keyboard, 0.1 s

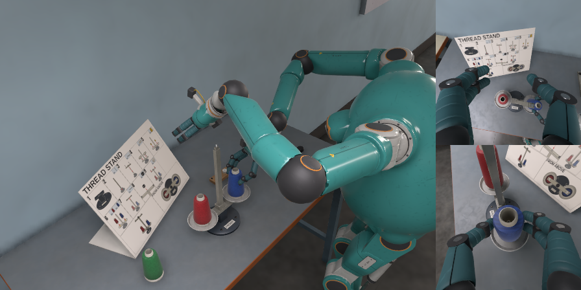R 19 929 1025, -61 71 -36, -52 -1 85, 43, tips 0 -30 146, 12 30 147, -12 31 147. L -120 654 934, -57 70 42, 59 0 80, 64, tips 0 41 145, 12 -40 147, -12 -40 147. Base. Camera 1088, -3 61 79, 100 5 0

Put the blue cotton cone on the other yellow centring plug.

R> z4 index 0 1 0 middle 0 1 0
